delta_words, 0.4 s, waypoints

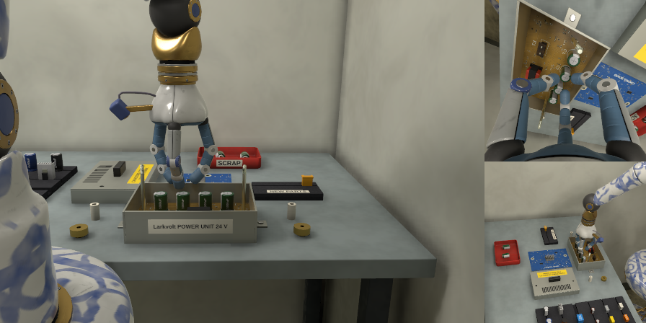R -94 202 637, 1 100 0, 5 0 100, 24, tips 0 -19 145, 17 9 146, -19 10 146. Base. Camera 274, 0 26 96, 100 -2 0

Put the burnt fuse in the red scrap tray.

R left 2 up 40 near 7 tipnear 1 cw 35 open 3t500497501i501502501m500500501 B500500500
